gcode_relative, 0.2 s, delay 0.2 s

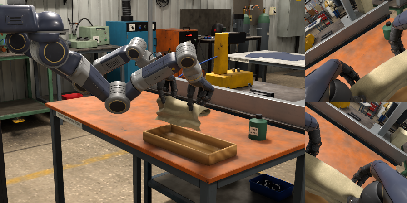R 578 -317 141, -4 18 -98, 97 26 1, 25, tips 15 25 125, 24 65 126, 5 65 127, -10 43 56, -22 42 51. L 549 -176 143, 3 -16 -99, -99 -13 -1, 23, tips 16 -24 125, 22 -63 126, 4 -61 125, -11 -43 56, -22 -42 51. Base. Camera -251 -1469 499, 48 85 -23, 87 -49 0

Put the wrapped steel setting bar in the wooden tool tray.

T1 G91 G1 X7.3 Y-35.8 Z-0.1 A-0.1 B-0.4 C0.2 S10.9
T2 G91 G1 X6.1 Y-37.3 Z-0.1 A-0.4 B0.0 C0.5 S8.2
T2 M100 (index) -0.5 1.0 0.1
